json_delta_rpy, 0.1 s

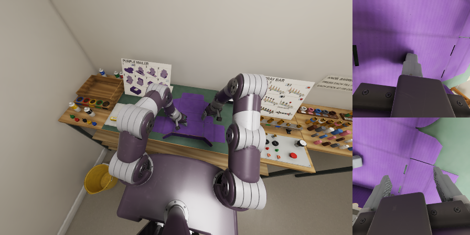R 507 -130 952, 4 9 -99, 47 -88 -6, 85. L 462 28 868, 13 -48 -87, 0 -87 48, 0. Base. Camera 9 13 1683, 52 10 -85, 19 -98 0

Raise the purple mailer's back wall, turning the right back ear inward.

{"right": {"position": {"x": 12.2, "y": -4.9, "z": -6.8}, "rotation": {"roll": 0.0, "pitch": 0.5, "yaw": -6.4}}, "left": {"grip": 0.05}}
